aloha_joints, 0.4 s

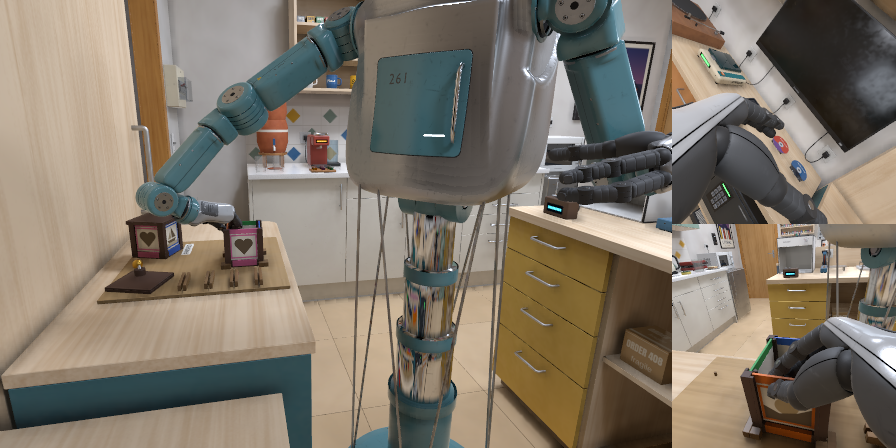R joints 51 35 -98 31 97 -108 -128, 236 -466 98, -56 -47 -68, -72 68 12, 0, tips 15 42 124, 23 55 125, 6 55 125. L joints -23 14 40 121 94 -68 28, 327 307 326, 29 -95 -15, -94 -31 16, 96, tips 15 12 123, 21 -106 124, 4 -106 125. Torso joints 529. Base. Camera 834 395 375, -75 -62 -25, -64 77 1
[-0.396, 0.240, 0.694, 2.110, 1.640, -1.183, 0.493, 1.00, 0.015, 0.012, 0.123, 0.021, -0.106, 0.124, 0.004, -0.106, 0.125, 0.889, 0.602, -1.705, 0.534, 1.694, -1.883, -2.226, 0.00, 0.015, 0.042, 0.124, 0.023, 0.055, 0.125, 0.006, 0.055, 0.125, 0.529, 0.000, 0.000, 0.000]

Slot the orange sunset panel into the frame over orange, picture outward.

[-0.397, 0.240, 0.695, 2.110, 1.640, -1.184, 0.493, 1.00, 0.015, 0.012, 0.123, 0.021, -0.106, 0.124, 0.004, -0.106, 0.125, 0.926, 0.706, -1.683, 0.729, 1.706, -1.909, -2.121, 0.04, 0.015, 0.040, 0.123, 0.024, 0.059, 0.124, 0.006, 0.059, 0.124, 0.529, 0.000, 0.000, 0.000]
